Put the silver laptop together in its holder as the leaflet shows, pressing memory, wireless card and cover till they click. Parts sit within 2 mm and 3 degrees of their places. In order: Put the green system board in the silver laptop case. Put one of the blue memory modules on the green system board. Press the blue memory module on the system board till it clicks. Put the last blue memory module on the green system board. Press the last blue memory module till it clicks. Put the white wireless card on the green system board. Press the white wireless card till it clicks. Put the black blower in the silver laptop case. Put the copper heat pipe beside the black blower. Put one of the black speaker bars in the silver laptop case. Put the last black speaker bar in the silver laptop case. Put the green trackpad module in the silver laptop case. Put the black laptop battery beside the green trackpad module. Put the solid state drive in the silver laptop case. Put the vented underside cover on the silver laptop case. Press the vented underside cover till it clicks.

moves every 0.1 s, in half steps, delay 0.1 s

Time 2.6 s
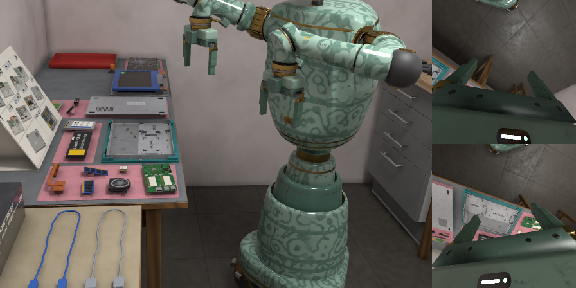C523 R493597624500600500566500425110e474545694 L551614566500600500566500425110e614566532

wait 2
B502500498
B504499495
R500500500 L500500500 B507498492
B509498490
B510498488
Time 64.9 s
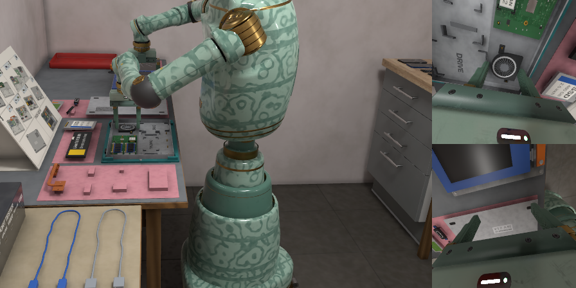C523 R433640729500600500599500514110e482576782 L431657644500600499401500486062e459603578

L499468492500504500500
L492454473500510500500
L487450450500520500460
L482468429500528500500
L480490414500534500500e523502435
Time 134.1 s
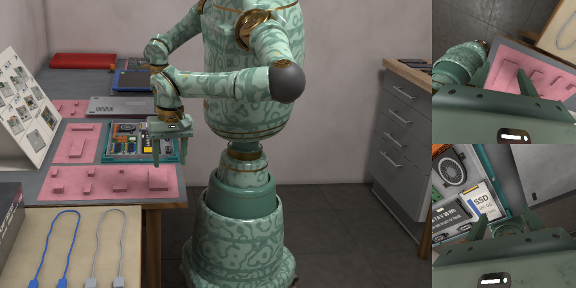C523 R460645668501600500510500599073e456609740 L472639542500600500403500476059e532571510

B497505430
B497505436
B498504445
B499503456
B499502469
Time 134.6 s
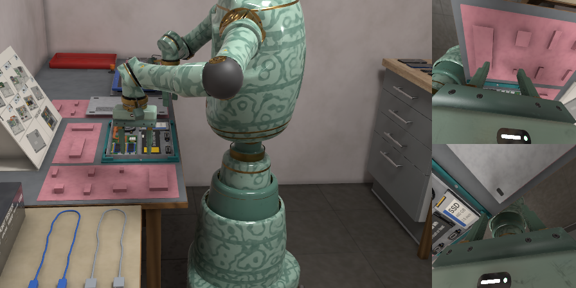C523 R467645682501600499532500595073e476609752 L452639557500600500400500498059e506571511

B499502483
hold
hold
hold
hold
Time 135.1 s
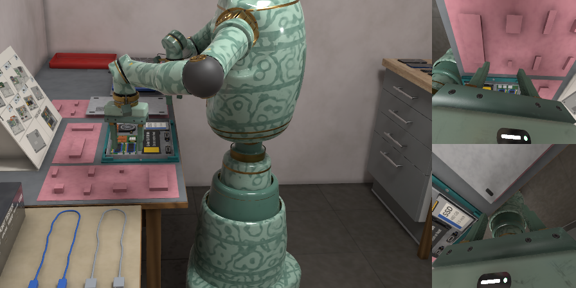C523 R469645685501600500538500593073e483609754 L446639561500600500400500504059e498571513

hold
hold
R492500508500506500517 L497500516500500500531
R481500517502512502500 L494502534498498500500
R466500532502520502500 L489504561498496500500
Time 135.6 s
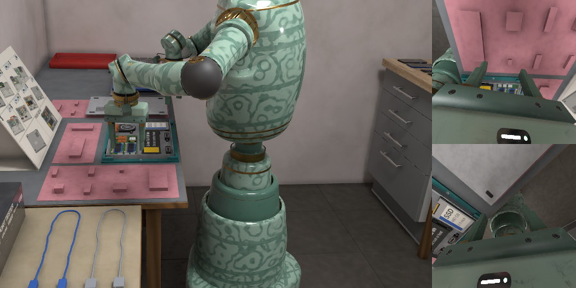C523 R468645687501600500540500591089e483609755 L446639564500600500400500504084e497572513

R452500542502528502500 L486506585498496500500
R444502551504534504500 L483506601496496500500
R441502553504536504500e513488521 L481504607496496500500
R439500555504536504500e511490517 L481504607496496500500
R441500555504536504500 L481506605496494500500
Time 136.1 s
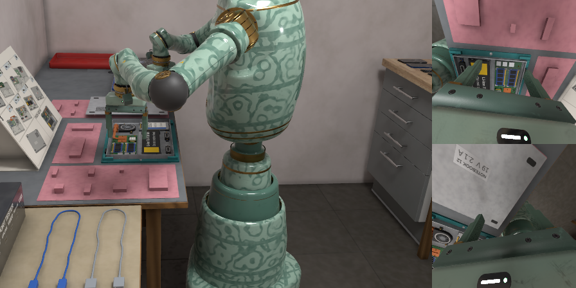C523 R454645699499600503565498576090e486605761 L441640588500600497400500500090e478585524

R441500553504536504500 L481506605498494500500
R441502553504536504500 L481506607498494500500
R441502553504536506500 L481506607496496500500
R441500555504538506500 L481506607496496502500
R441500555504536504500 L481506605498494502500
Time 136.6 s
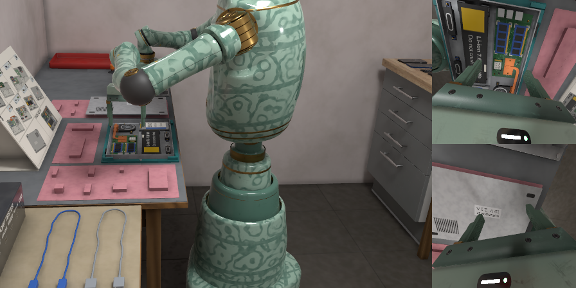C523 R437646713498600507587499549090e486602764 L436643617501600493400500495090e457591549

R441500553504536504500e490498495 L483506605498494500500
R442502549504534504500e490502491 L483506605498496500500
R450508545504532504500 L481506607498496502500
R464520534502524504500 L481506605498496502500e489506611
R477530523502514504500 L481506605498496500500e498506612
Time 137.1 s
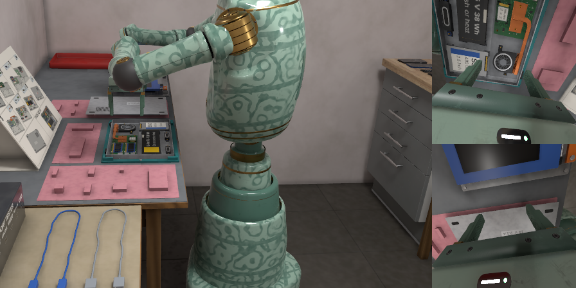C523 R422647727498599511598500519090e483601762 L431645646501599489400500490090e446591578

R489526511502506502500 L483510599498496500500e505504608
R496514502 L484514589498496502500e513502599
R500504500 L489522565500496502500
L494530540
L495526518
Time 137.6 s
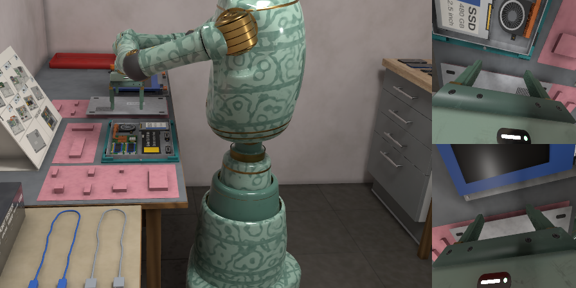C523 R420652729498599511599500515090e483603760 L427649668501599486401499487090e448592606

L496516506
R500500498500502500500 L500508502
hold
hold
R502498500
hold
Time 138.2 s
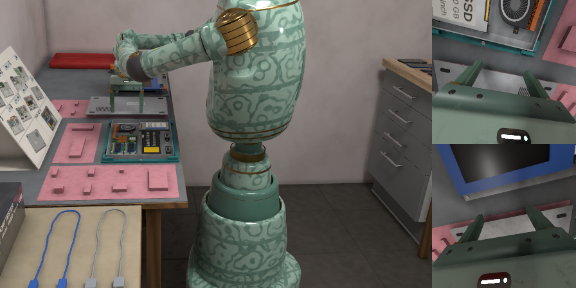C523 R420652729498599511599500514090e483603760 L426652670501599487401499487090e450594610

hold
hold
R498508496 L500508498
R496516492 L500518498
R498518490 L500520502
R502516490 L500514506
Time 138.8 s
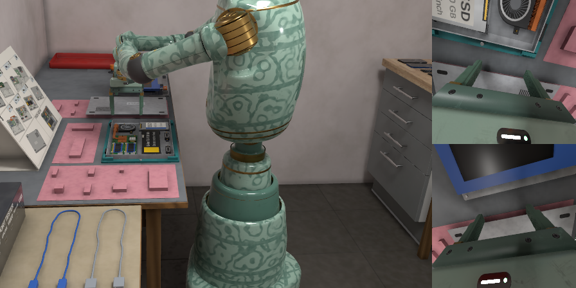C523 R419655728498599511599500514090e483605758 L426655670501599487401499487090e451595610

R503508490 L500508510
R503502488 L499502512
R501500486 L499500512
R501500482 L501498516502498500500
R503500480496498500500 L501498516
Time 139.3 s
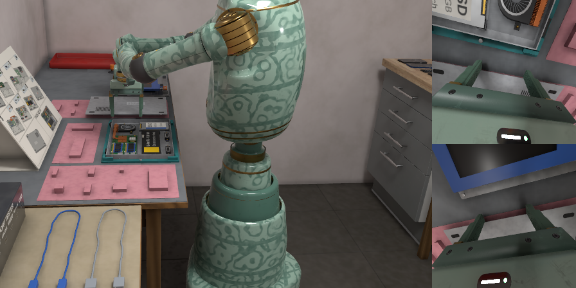C523 R419656727498599514599500513090e482605757 L425656671501599486401499487090e452595613

hold
hold
R503486480 L501486514
R505472478 L501472514506500500500
R511466471492504500500 L500462506506504500500
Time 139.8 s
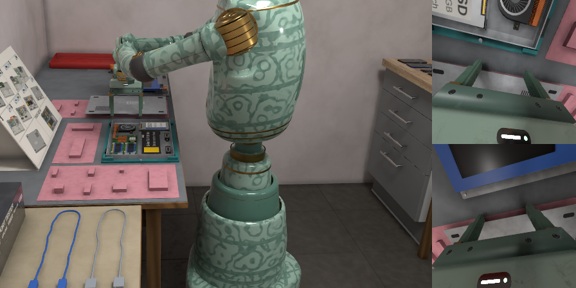C523 R419654727498599514599500513090e482604758 L425654672501599485401499487090e452594613

R520468461492508500500 L500462494506510500500
R530478450492514500500 L499474484506516500500
R535490442492520500500 L497488476506520498500
R537498440492522500500 L497494476506522498500
R537498438492522500500 L497494476506524498500
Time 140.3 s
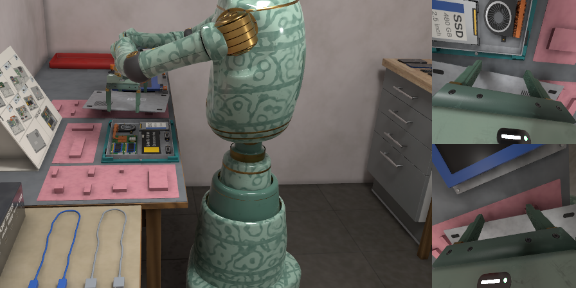C523 R425650720500599514600501499090e481602759 L423650664498599485400499501090e449593606

R537496438492522500500 L499494476506524498500
R535496438494522500500 L499496478506524496500
R535496438494524502500 L499496480506524496500
R535496436492524502500e491508484 L501496480506524496500
R535494436492524502500e489508481 L503496482506524496500
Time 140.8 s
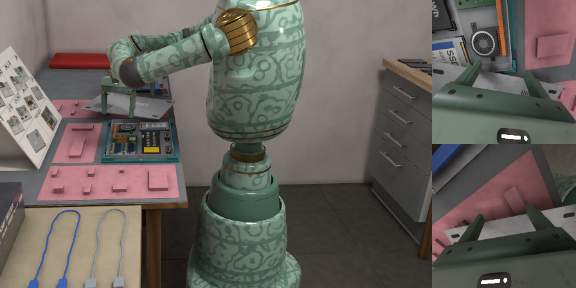C523 R435650709503599514597500477090e478601758 L420650654495599485403499523090e448594595

R533494436494524502500 L503496482506524496500
R531494436494524502500 L503496484506524496500
R531496434494524502500 L505496484506526494500
R529494434494524504500 L505496486506526494500
R527494435494524504500 L507498488506524494500
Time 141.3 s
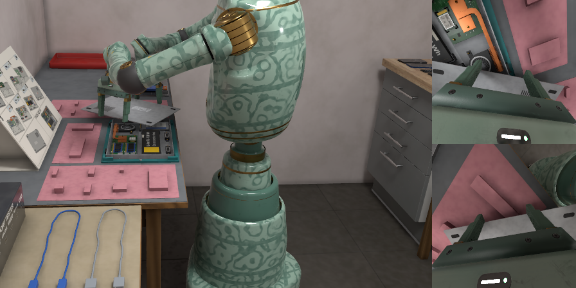C523 R444650695507599513590500456090e474601753 L418649645492599486410499544090e448595586

R527494435494524504500 L509498488506524494500
R527494435494524504500 L509498488504526494500
R525492435496524504500e480508461 L509498490504526494500
R523492435496524506500 L511498489506526494500
R521494435496524506500 L511498489506526494500e511514477
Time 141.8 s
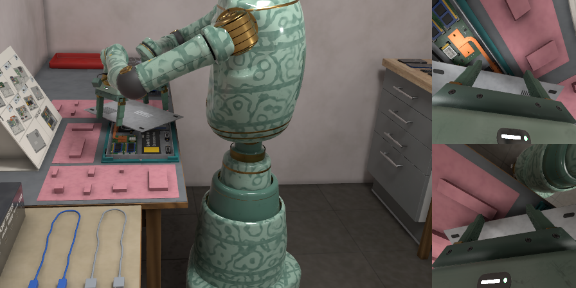C523 R453650681510599511578499437090e468601746 L416649637489599488423500563090e449597578

R519494433496524506500 L513498489504526494500
R519494433496524506500 L513500489504526494500
R517494435496524506500 L516500491504526494500
R515494435496524506500 L516500491504526494500
R513494435496524506500e483504447 L516500491504526494500
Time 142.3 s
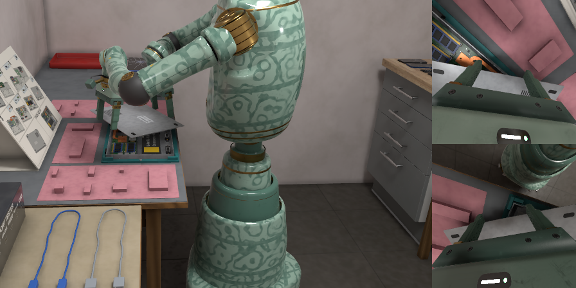C523 R462650665512599508561499421090e463602734 L416649631487599490439499579090e452599571

R513494433498524506500e487506445 L517500489504526492500
R513494433498524506500 L518500491504526492500
R511494433498524508500 L519500489502526494500
R509496435498524508500 L519502489502524494500
R507496436498524506500 L519502489502524494500
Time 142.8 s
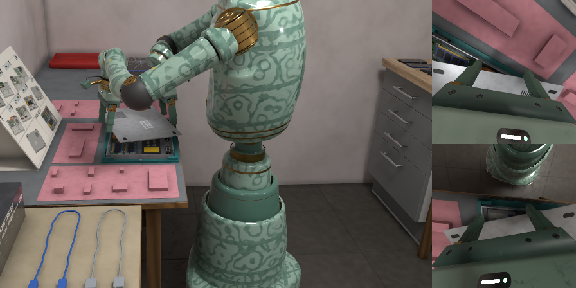C523 R469650647514599505540499408090e458602717 L416649625485599494460500592090e455600563

R507496434498524506500e497502442 L521500489502526494500
R505496434498524508500e501504440 L521500489502526494500
R505496436498524508500e501500442 L523502489500524494500
R501496446498520506500e500496450 L524502491500522494500
R496498456500516506500e502496460 L522502493500518494500
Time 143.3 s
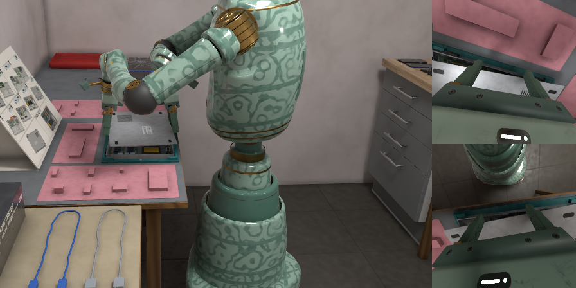C523 R474650632515599502521499402090e458603704 L418649620484599496480500598090e457600558

R491502474500510506500 L518506499
R487504489 L518508503502504492500
L516508505
hold
hold
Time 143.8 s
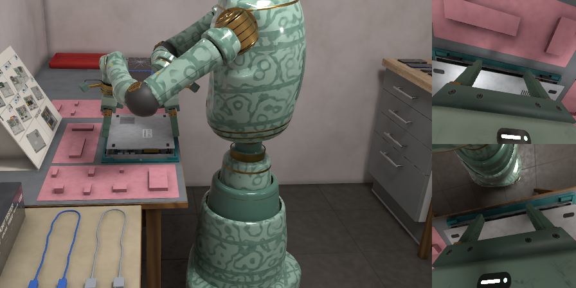C523 R475650627515599501514499401090e459604699 L418650619485599497486500599090e459601556

R486498501
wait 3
R484506501 L514508507502502496500
R484514501500500508500 L514516507
R484516501 L514518507
R484512501500500506500 L514516507
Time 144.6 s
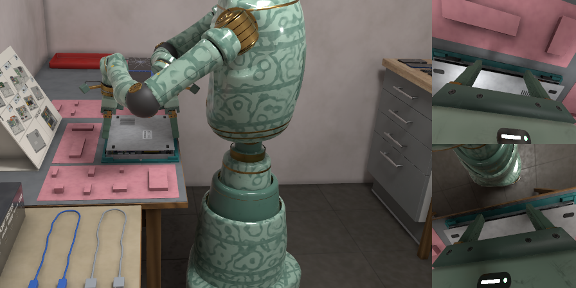C523 R475652627515599501514499401090e460605699 L418652619484599498486500599090e459602556

R484510501 L514512507
R484508501 L514510505
hold
R486500501
R490500500 L512502505500500496500
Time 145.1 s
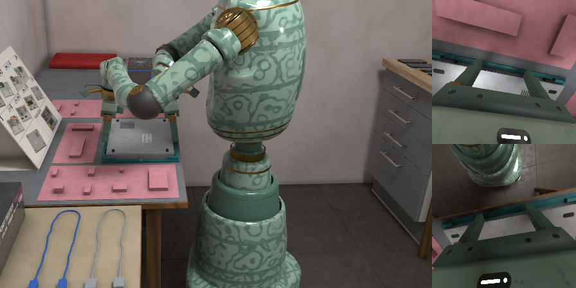C523 R475655627515599501514499401090e461606699 L418654619484599498486500599090e460603557

R494500502500500502500 L508502504
R498500502 L504502500500500498500
R500500500500500500500 L502502500
R502500500 L498502498
R506498502 L496500498
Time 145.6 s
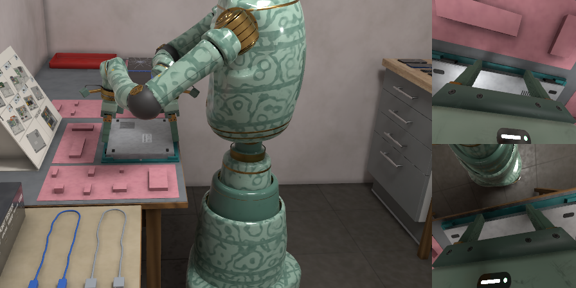C523 R475655627515599501514499401090e461606699 L418655619484599497486500599090e460603557

hold
hold
hold
hold
R498488498 L502486500
